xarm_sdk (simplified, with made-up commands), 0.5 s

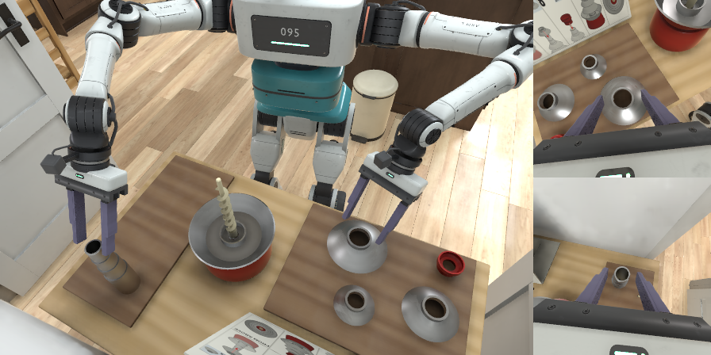R 740 -260 993, 52 -6 -85, -11 -99 0, 62. L 501 262 878, 40 -24 -88, -50 -86 0, 84. Base. Camera 945 195 1587, -58 -22 -78, -28 96 -6
right.set_servo_cartesian([739.8, -260.3, 992.9, 180.0, -31.8, -6.4])
right.set_gripper_position(414)
left.set_servo_cartesian([501.3, 262.3, 878.4, 180.0, -27.8, -30.2])
left.set_gripper_position(557)
base.move(0.0, 0.0, 0.0)

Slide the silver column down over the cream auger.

right.set_servo_cartesian([751.4, -261.6, 973.1, 180.4, -32.2, -7.1])
right.set_gripper_position(41)
left.set_servo_cartesian([500.9, 262.1, 878.8, 179.9, -27.8, -30.1])
base.move(-0.2, 0.0, 0.0)
